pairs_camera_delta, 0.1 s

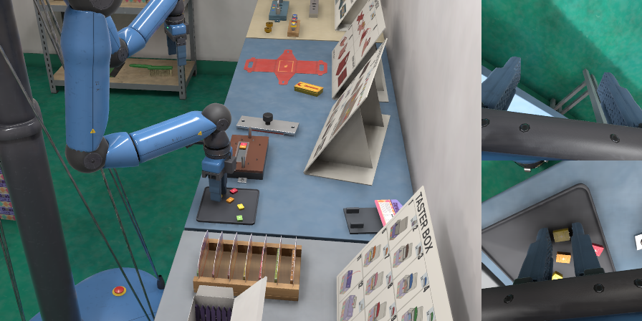R -59 86 1623, 1 84 54, 35 -51 79, 26. L -219 -358 2111, 1 84 54, -40 -49 78, 94. Base. Camera 965, -1 -84 -54

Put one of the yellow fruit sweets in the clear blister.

R: position x=+0 y=+0 z=+0 grip=-12 | L: position x=+0 y=+0 z=+0 | base forward=+0 left=+0 turn_left=+0.0
